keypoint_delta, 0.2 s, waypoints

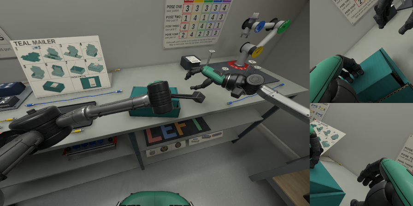R 172 287 423, -59 72 36, -49 -67 55, 37, tips 15 20 125, 21 73 126, 4 72 125, -13 73 121, -28 75 110. L 32 317 336, 1 95 30, -3 30 -95, 59, tips 15 -11 125, 21 -84 126, 4 -86 125, -12 -79 121, -27 -80 110. Base. Head 0 36. Camera 415, 0 71 70, 100 0 0

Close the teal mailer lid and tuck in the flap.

R521501513515500521527507523t500502500i500499500m500500500r500499500l500499500 L500505498500501478500510490t500503500i500500500m500499500r500497500l500497500 B500500500
